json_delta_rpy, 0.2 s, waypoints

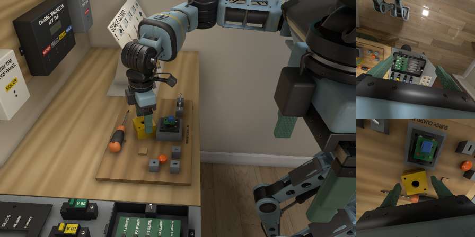R 565 -80 61, 0 0 -100, -40 92 0, 77. L 327 351 351, 0 0 -100, 0 100 0, 110. Base. Camera 468 561 578, -1 -79 -62, -100 -1 2

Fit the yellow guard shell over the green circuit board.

{"right": {"position": {"x": -0.2, "y": -0.1, "z": -4.5}, "rotation": {"roll": 0.0, "pitch": -0.1, "yaw": 0.0}}, "left": {"position": {"x": -0.2, "y": 0.0, "z": 0.1}}, "base": {"forward": 0.0, "left": -0.2, "turn_left": 0.0}}
